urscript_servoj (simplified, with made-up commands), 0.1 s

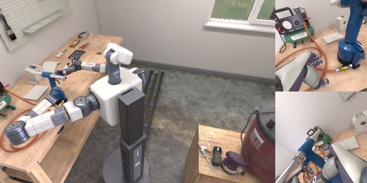R joints 72 -2 -68 34 143 -58 -4, 629 187 217, -62 76 -17, 78 63 0, 71, tips 15 -12 123, 15 105 123, 6 44 74, -10 40 66, -22 39 60. L joints 92 85 -109 133 36 -60 111, 477 330 104, 24 -31 -92, -80 -61 0, 57, tips 15 -11 125, 21 -82 125, 4 -83 125, -13 -83 121, -27 -86 109. Torso joints 736. Base. Camera -682 461 1116, 56 -50 -66, -66 -75 1
right: servoj([1.2585, -0.0406, -1.1805, 0.5988, 2.5017, -1.0132, -0.0687])
right: rq_move(66)
right: set_thumb([0.015, -0.012, 0.123])
right: set_index([0.015, 0.105, 0.123])
right: set_middle([0.006, 0.044, 0.074])
right: set_ring([-0.010, 0.040, 0.066])
right: set_little([-0.022, 0.039, 0.060])
left: servoj([1.6043, 1.4763, -1.9060, 2.3146, 0.6281, -1.0425, 1.9330])
left: rq_move(104)
left: set_thumb([0.015, -0.011, 0.125])
left: set_index([0.021, -0.082, 0.125])
left: set_middle([0.004, -0.083, 0.125])
left: set_ring([-0.013, -0.083, 0.121])
left: set_little([-0.027, -0.086, 0.109])
set_torso([0.736])
set_base([0.000, 0.000, 0.0000])

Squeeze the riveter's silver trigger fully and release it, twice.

right: servoj([1.2667, -0.0061, -1.1493, 0.5467, 2.4989, -1.0982, -0.0918])
right: rq_move(65)
right: set_middle([0.006, 0.044, 0.075])
right: set_little([-0.021, 0.039, 0.060])
left: set_index([0.021, -0.083, 0.125])
set_base([0.000, 0.000, -0.0004])
